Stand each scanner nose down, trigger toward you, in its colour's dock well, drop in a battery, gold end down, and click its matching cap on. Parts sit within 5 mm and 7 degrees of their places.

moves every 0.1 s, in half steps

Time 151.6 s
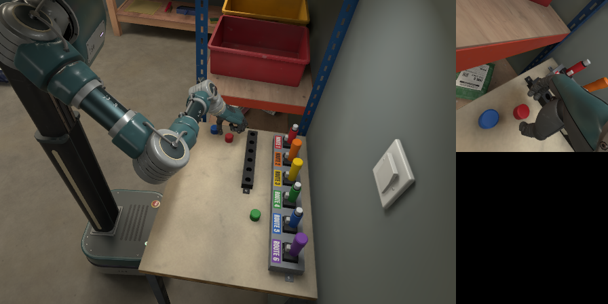C549 R518682437501600500596499527052t514513624i524580626m507580625r490540566l479539560e473619351

hold
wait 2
R498506502t501503500i500497500m500497500
R498514502t501505500i500495500m500495500
R498526502i500495500m500495500
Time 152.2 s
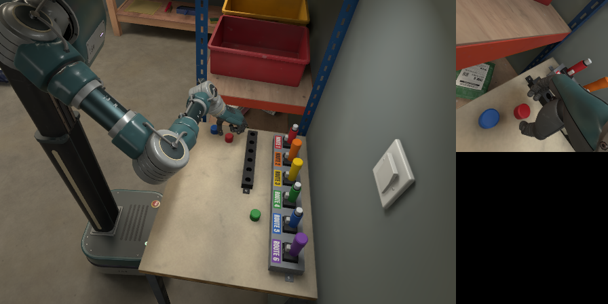C549 R518684437500600500596500527047t515515624i524578626m507578625r490540566l479539560e472620351

R498532502t500504500i500495500m500495500
R498532502t500504500i500494500m500495500
R498524502t500504500i500494500m500495500e498504506
R498514502t500504500i500494500m500495500
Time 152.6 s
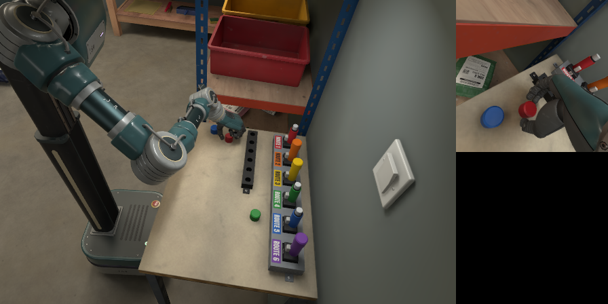C549 R518690437500600500596500527036t515520624i524571626m507572625r490540566l479539560e471622352

Rt500504500i500494500m500495500
R498500502t500504500i500494500m500495500
Rt500504500i500494500m500494500
Rt500499500i500499500m500494500
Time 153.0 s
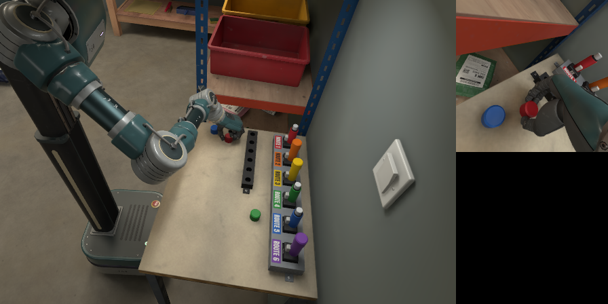C549 R518691437500600500596500527027t515523624i524564626m507566626r490540566l479539560e471622353

Rt500502499i499498499m500499499
R502492500t500510498i499495498m500497498r500500499l500500499
R506482500t501518496i499492498m499495497r500500497l500500497
R520462498500502500500t502521495i499490497m499492497l501500497
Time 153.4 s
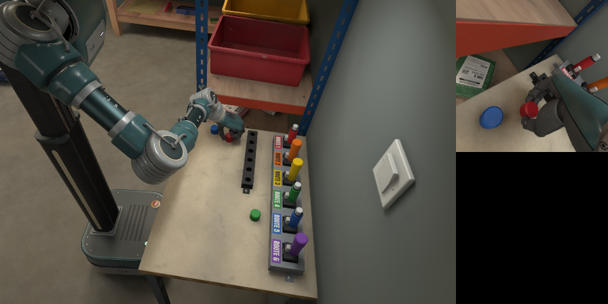C549 R518689437501600500596499527025t515524624i524563625m507565625r490540565l479539559e471621352

R536446494500504500500t502519495r500500497
R558430488500506500500i498490497m500491497r500500497l501501497
R574424487500508500500e534450500
R586422485498508500500r500500497
